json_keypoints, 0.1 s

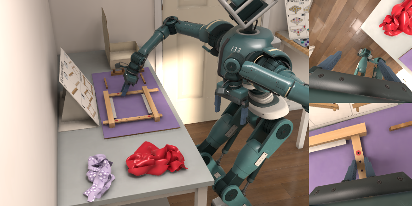R 518 -392 27, 42 -6 -90, -14 -99 0, 23. L 298 337 247, -1 0 -100, 34 -94 0, 110. Base. Camera 951 1355 971, -29 -82 -49, -94 34 -2
{"right": {"points": [466.9, -385.1, 135.9, 520.6, -371.1, 27.4, 514.6, -413.4, 27.4]}, "left": {"points": [298.7, 336.6, 366.8, 320.4, 275.7, 246.6, 275.5, 397.7, 247.0]}, "base": [0.0, 0.0, 0.000]}

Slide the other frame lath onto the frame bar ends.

{"right": {"points": [485.6, -387.2, 135.9, 538.7, -378.0, 27.5, 534.2, -410.6, 27.5]}, "left": {"points": [298.8, 336.8, 366.6, 320.4, 275.8, 246.5, 275.6, 397.9, 246.8]}}
